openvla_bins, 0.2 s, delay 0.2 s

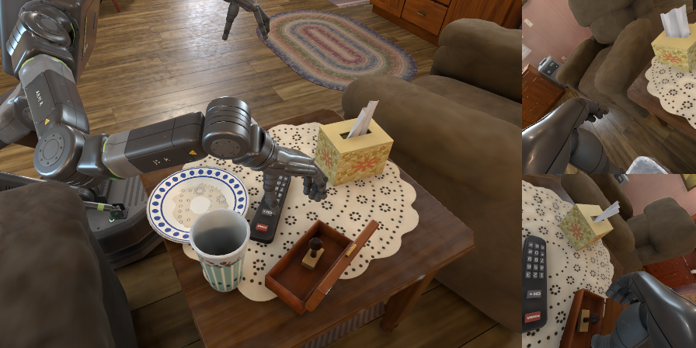R 60 47 669, 14 82 55, 85 -39 36, 62, tips 15 8 124, 21 85 125, 4 85 126, -13 85 122, -28 88 109. L -45 -402 1018, -1 71 70, -99 8 -10, 96, tips 15 12 123, 21 -106 124, 4 -106 125, -13 -107 122, -28 -104 102. Camera 1244, 1 -71 -70

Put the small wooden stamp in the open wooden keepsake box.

done
